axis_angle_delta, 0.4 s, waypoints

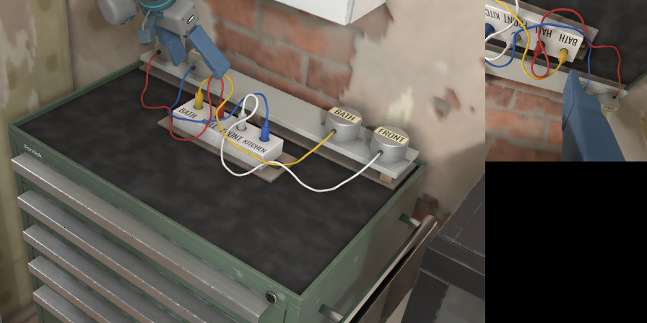R 706 115 171, 43 2 -90, -2 100 1, 90. Base. Camera -123 -586 753, 67 44 -60, 60 -80 8

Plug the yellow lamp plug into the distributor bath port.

position: -0.1 0.0 0.8; rotation: -0.45 0.33 -0.83 0.7; gripper: 9.0
base: 0.0 0.0 0.0
